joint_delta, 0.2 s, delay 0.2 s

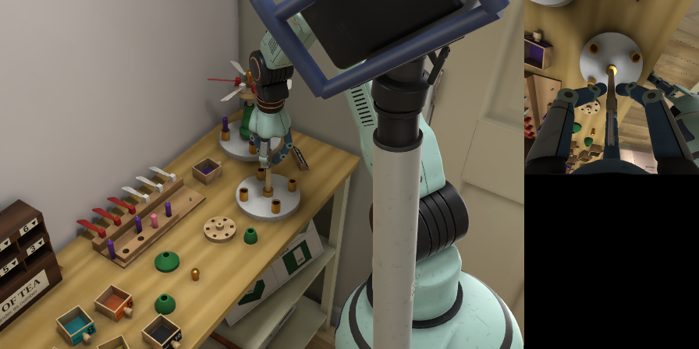R joints 27 24 112 6 37 161, 390 -205 909, -1 1 -100, -97 23 1, 15, tips 0 -17 147, 13 8 146, -12 7 146. Torso joints 271. Base. Camera -197 725 1815, 41 -63 -65, -83 -55 1

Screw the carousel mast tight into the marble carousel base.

R500500500500500498507t500497500i502501500m495502500 B500500500
